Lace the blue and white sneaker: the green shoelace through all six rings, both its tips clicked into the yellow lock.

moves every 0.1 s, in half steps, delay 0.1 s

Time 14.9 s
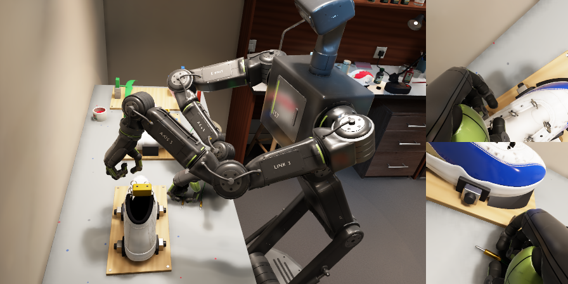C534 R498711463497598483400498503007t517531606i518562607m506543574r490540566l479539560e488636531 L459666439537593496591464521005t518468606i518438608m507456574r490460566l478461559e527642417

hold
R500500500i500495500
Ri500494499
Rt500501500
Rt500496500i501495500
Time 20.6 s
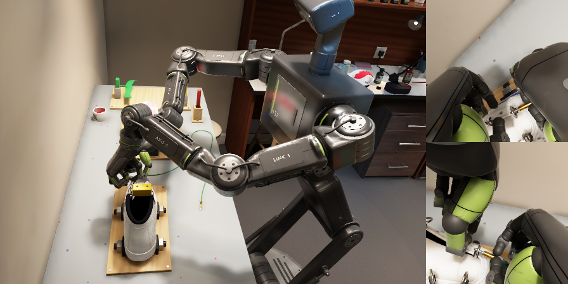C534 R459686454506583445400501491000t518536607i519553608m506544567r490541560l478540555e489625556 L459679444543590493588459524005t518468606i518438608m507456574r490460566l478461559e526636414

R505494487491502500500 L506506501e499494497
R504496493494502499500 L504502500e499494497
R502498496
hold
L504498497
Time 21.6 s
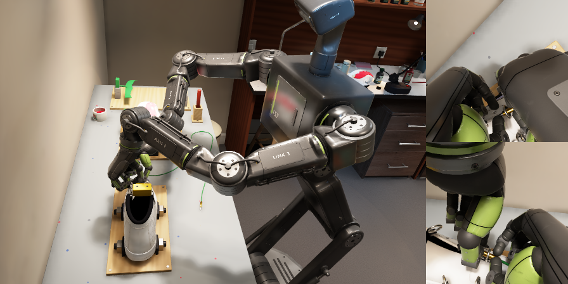C534 R460685451506578438400501493000t518536607i519553608m506544567r490541560l478540555e490628556 L460681445545589494587458524000t518464606i519442608m507456574r490460566l478461559e525636414

L504498497i500505500
Lt500499500
Lt500498500i501504500
Lt500496500
Li500502500
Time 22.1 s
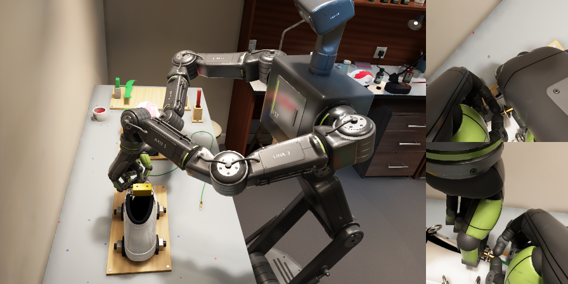C534 R460685451506578438400501493000t518536607i519553608m506544567r490541560l478540555e490628556 L461681444545589493587458524000t518462606i519447608m507456574r490460566l478461559e525635412

Lt500497498i500503497
Lt501492494i502510493m500500497r500500498l501500498
Lt502486490i503515489r500500497
Lt503484489i504516488m500500497l501500497
Li504516488m500500497r500500497
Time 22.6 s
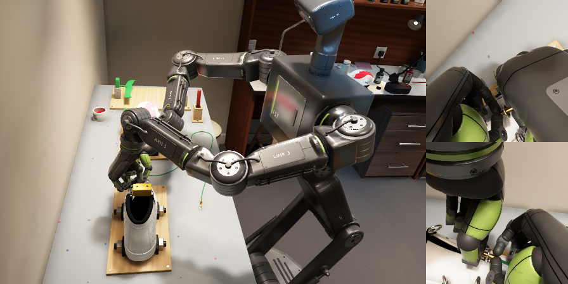C534 R460685451506578438400501493000t517536607i519553608m506544567r490541560l478540555e490628556 L461682444545589493587458524000t518461606i519448608m507456572r490460564l479460558e525635412

Lm500500497r500500497l500500498
Lm500500497l500500498
Lm500500497r500500497l500500498
Ri500498499
Rt500501500i500499500 L504498497m500500497r500499497l500499498e499490497
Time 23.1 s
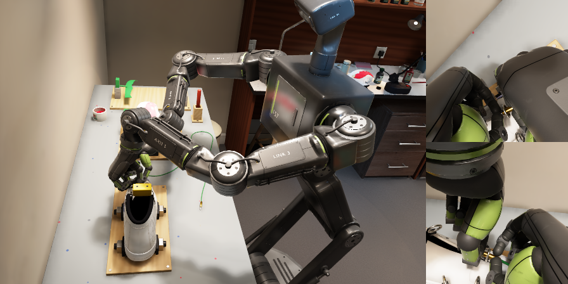C534 R460685451506578438400501493000t517536607i519553608m506544567r490541560l478540555e490628556 L461681444545589493587458524000t518461606i519448608m507456568r490460560l479460555e525635412

Rt500499500i500501500 Le498486495
Rt500496500i500503500 L503496495m500500497r500499498l500499498
R502496501t500494500i500506500 L503496495498500499500
R503492504t500496500i499508500m500500503r500500502l500500502 L502494496492502498500e495482509
R502488508502498501500t500499500i499506499m500499505r500499503 L502490496485506499500m500499499r499499499l500499499
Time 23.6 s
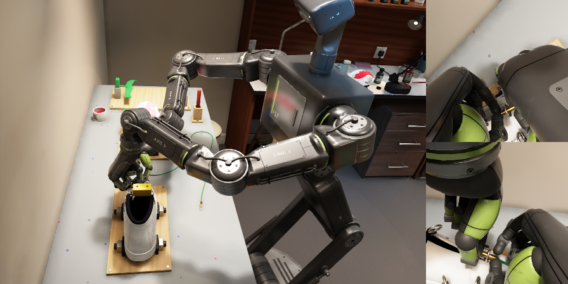C534 R460685451506578438400501493002t517533607i519556609m506544568r490541560l478540555e490628556 L461681444545589493587458525000t518461606i519448608m507456564r490459557l478459552e525633411

R502486513m500499505r500498503 L502486492477508497500e487466525
R502486513m500500504r500499503l500500502 L501482489472510494500e486458534
R503486506500502504500 L500476487472508496500t502484490r500498499e488460530
R504484500501504510500 L502474488478508502500
R506480497505508516500r500501502l501499502 L503472486489506512500
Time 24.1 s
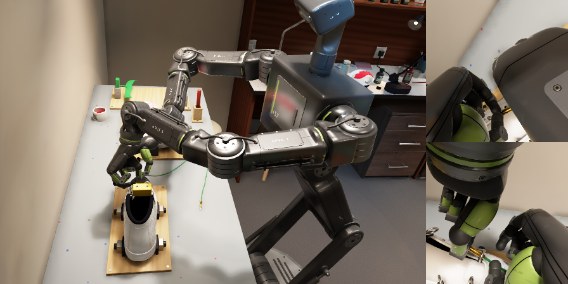C534 R459682454504579439400500492006t517532607i518562608m506544574r490540564l478540558e490626559 L460678441547583471587460527000t518461606i519448608m507455563r490458556l478458551e522623417

R511472492507512524500 L505468487499506518500
R513466489509516530500l501500501 L508464486506504522500
R513462489508516532500e489500462 L509464487511504526500
R512460491507516533500 L509464487511504526500
R514462492507516533500 L508464489511502526500
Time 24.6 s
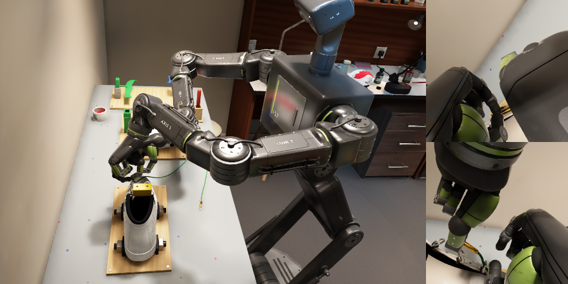C534 R460675452479581445403477503006t517532607i518562608m506544574r490540566l479539559e488627553 L460670438530590468594476523000t518461606i519448608m507455563r490457556l478458551e524621405

R511466492508516532500 L507466490512502525500
R508470493507516529500 L507470490509504521500
R507478495505512521500 L507480492506502515500
R506488497502506513500 L506488494504502509500
R503492499502502505500 L504492497
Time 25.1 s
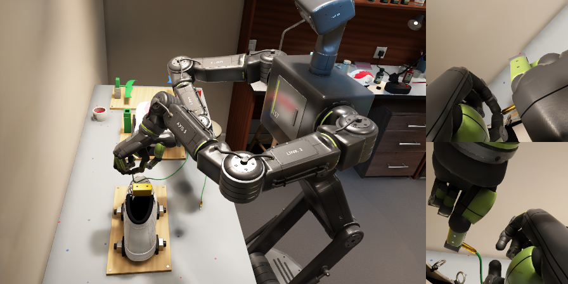C534 R461666451451574454414452513006t517532607i518562608m506544574r490540566l479539559e487629542 L461662435510597476598495519000t518461606i519448608m507455563r490457556l478458551e529620393

R503496499
hold
hold
hold
hold
R500496491e498492487
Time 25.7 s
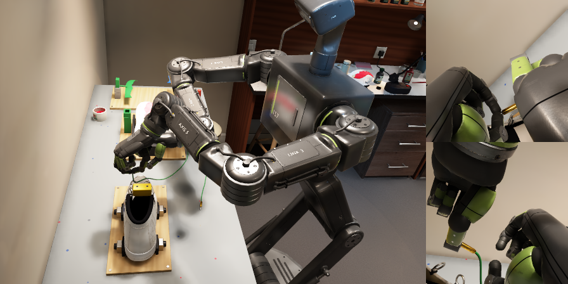C534 R462665450449574455415449514006t517532607i518562608m506544574r490540566l479539559e486629541 L461661435508597477598496519000t518461606i519448608m507455563r490457556l478458551e530620391

R500494479500496500500
R498494470502494501500
R496496466502494501500
R496500470499494502500
R495504479t500505500i500495500
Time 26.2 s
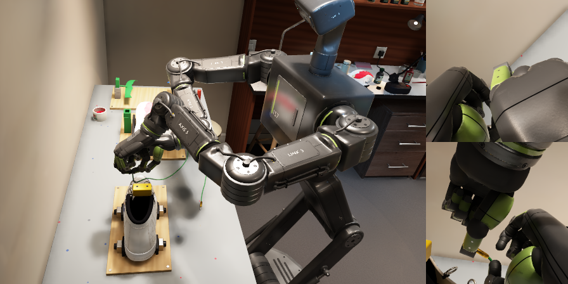C534 R461665444451574454414449510006t517532607i518562608m506544574r490540566l479539559e486628536 L461661435508597477598496519000t518461606i519448608m507455563r490457556l478458551e530620391

R496506486 L502498501
R497504494i500495500
Ri500495500
Rt500496500i500495500
Ri500495500
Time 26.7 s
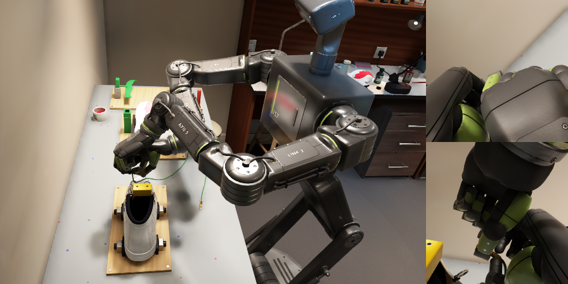C534 R459666441451573453415449509000t517536607i518556608m507544574r490540566l479539559e486629534 L461661435508597477598496519000t518461606i519448608m507455563r490457556l478458551e530620391

Rt500499499i500499499
Rt501504498i501498498m500500498r500500497l500500498
Rm500500497
Rt501504498i501497498m500500497l500500497
Rt500503499m500500497r500500497
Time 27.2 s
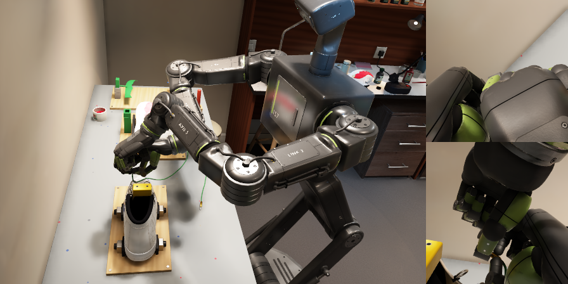C534 R459666441451573453415449510000t518536605i519553607m507544572r490540564l479539558e486629534 L461661435508597477598496519000t518461606i519448608m507455563r490457556l478458551e530620391

Rm500500497l501500498
Ri500496498m500500497r500500497l501501498
Rm500500497r500500497l500501498
Rm500500497l500500498
Rm500500497r499501498l500500498
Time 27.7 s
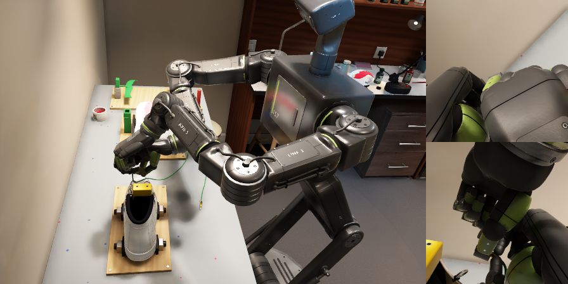C534 R459666441451573453415449510000t518536606i519553607m507544568r491540560l479540555e486629534 L461661435508597477598496519000t518461606i519448608m507455563r490457556l478458551e530620391

hold
hold
Rm500501499r500501499l500501499
hold
R502498501
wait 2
L503496499t500492495i502509494
R502496501 L503494499t500501500i500501500
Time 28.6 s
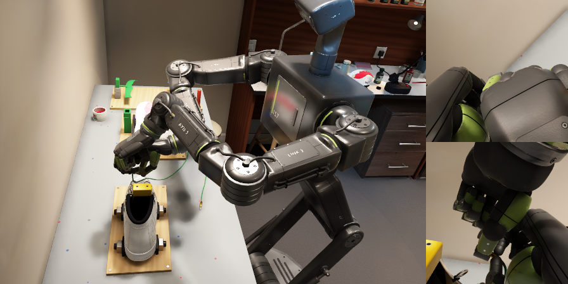C534 R459666441451573453415449509000t518536606i519553607m507545564r490542558l478541552e486629534 L461661435508597477598496519000t518461606i519448608m507455563r490457556l478458551e530620391

Lt500502500i500498500
R502496501 L504492497t500504500i499496500
R502496501 L505486491t500509501i499489500m500500502r500501502l500501501
L509480487t500505500i499491500m500501507r500504504l500500503e504484489
R501496503e499494502 L519474481m500502507r500501505l500501504
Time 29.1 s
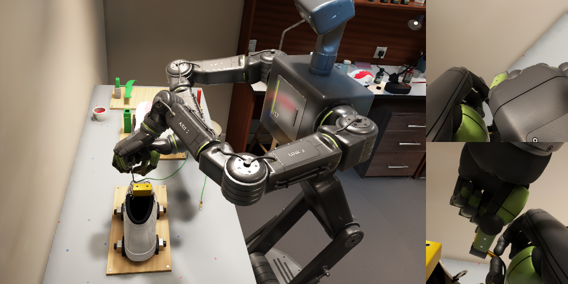C534 R459666441451573453415449510000t518536606i519553607m507545564r490542558l478541552e486629535 L462659434508597477598496519004t518467607i518441608m507455564r490457557l478459551e530620391

R497496505 L534468475m499501507r500501503l501503504
R494494506503498499500 L550462470m499500505r500499505l501502505
R493498510505496498500 L564464466500500500500
R489492512512494500500 L572464464m500500502
R485492515519490499500 L575470463500498500500r500500502l500500502
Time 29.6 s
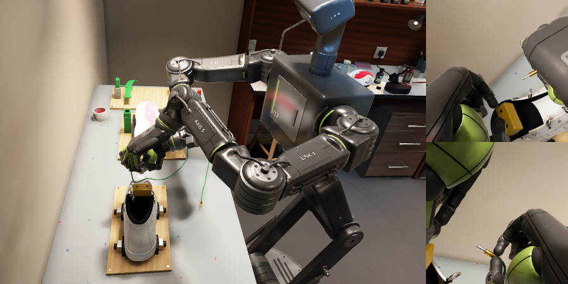C534 R457666443452575454414449506000t518536606i519553607m507545564r490542558l478541552e486627537 L474651426507597477598497518006t518468606i518437608m506457573r490459564l479461558e537615381

R486494517524486497500 L567482464500498504500m500500501
R487494516528482495500 L556494469498496508500r500501501
R491496513528484495500e497456514 L541506479497492514500r500501501
R494496511524486497500 L527514488497490523500
R497498510522486498500 L520522493495488529500
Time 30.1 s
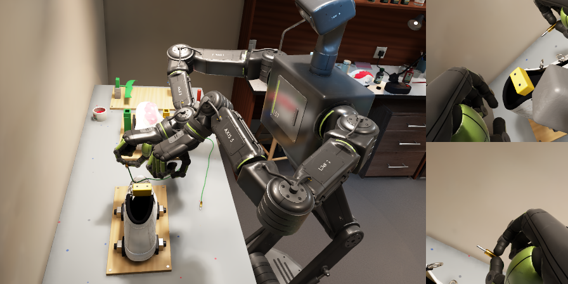C534 R454665447461586467413454483000t518536606i519553607m507545564r490542558l478541552e485618542 L488649418499597475597507523006t518468606i518437608m506457574r490460566l478461560e547615369

R500502509520488497500 L513526498495488534500
R502502508520488497500 L507530504495486534500
R503502506520488497500 L505534507495486534500
R506506506520488497500 L502536513495486534500
R510508503520488497500 L499538515495486534500
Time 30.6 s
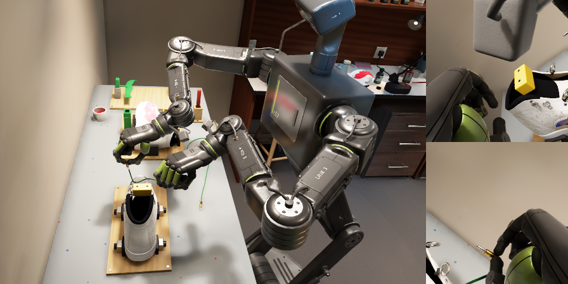C534 R454667450466592480415461464000t518536606i519553607m507545564r490542558l478541552e485611543 L489657418472591470586537534006t518468606i518437608m506457574r490460566l478461560e550624368

R511510501520488497500 L497538519494488536500e480538528
R513512500520488497500 L495538522494488536500
R516514500520490497500e499482481 L493536526497488535500e486566542
R516514500517490498500 L494534528496488532500e511606547
R518516496519488499500 L495534529496488532500e529624555
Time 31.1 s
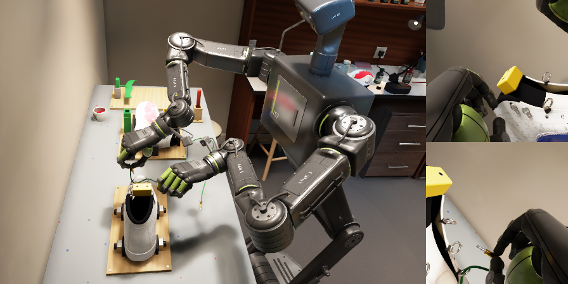C534 R457671451470595494419471449000t518536606i519553607m507545564r490542558l478541552e485607540 L486667423449577462565564541006t518468606i518437608m506457574r490460566l478461560e546638377

R523520496520488497500 L496534532495486534500e528608561
R526524494520490497500 L498534538494486536500e524590568
R527526492520490497500 L498530542494486536500e521574571
R524524493517490498500 L500524538495490529500e517558564
R522520494513492498500 L501518532497492523500e517546553
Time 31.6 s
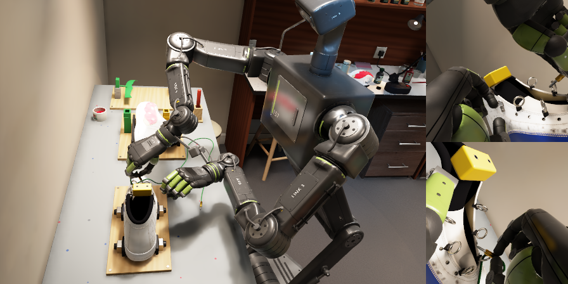C534 R463677449472596508425484436000t518536606i519553607m507545564r490542558l478541552e484605534 L485676433434557452537581545006t518468606i518437608m506457574r490460566l478461560e552665394

R515512497507496499500 L501508519498494517500e515530535
R508504498 L502502508e513518518
R504500497500498500500 L502500501e508508507
R503498499 L502500501
hold
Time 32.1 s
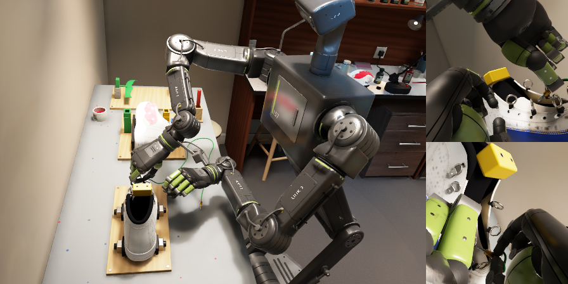C534 R465680449473595512427487433000t518536606i519553607m507545564r490542558l478541552e484606530 L484678436430550448527585545006t518468606i518437608m506457574r490460566l478461560e556673403

hold
R505500496496500495500 L491498504
R507502492491496491500 L482498508e500506516
R507506490489490487500 L474500511e505512523
R508508489486486483500 L470502509e506514526
R509508487487482482500 L474502506e505510521
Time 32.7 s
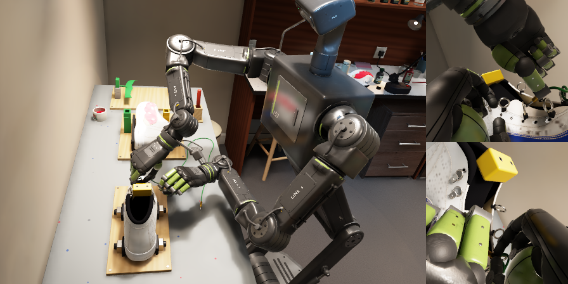C534 R466681447478597506429488431000t518536606i519553607m507545564r490542558l478541552e484607533 L480678437430550448527585545006t518468606i518437608m506457574r490460566l478461560e556674406

R510506485487478482500 L478502502e503508515
R509504487486480483500 L488504498e506506510
R510502490490484485500 L493504496e508506507
R508500493494488490500 L497500496e509508505
R506500494496494495500 L499500497e509508505
